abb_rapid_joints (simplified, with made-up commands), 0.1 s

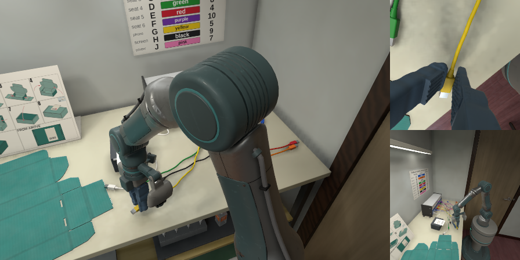R joints -34 16 121 8 49 -95, 356 247 44, -15 3 -99, -83 -55 11, 12. Torso joints 35. Base. Camera -94 175 724, 73 -15 -67, -22 -97 -2
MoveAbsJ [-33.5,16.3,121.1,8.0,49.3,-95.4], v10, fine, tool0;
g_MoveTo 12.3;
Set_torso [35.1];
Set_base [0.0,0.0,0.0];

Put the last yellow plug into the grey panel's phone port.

MoveAbsJ [-33.2,15.9,120.9,8.0,49.9,-94.9], v20, fine, tool0;
g_MoveTo 6.6;
Set_base [-0.1,0.0,0.0];
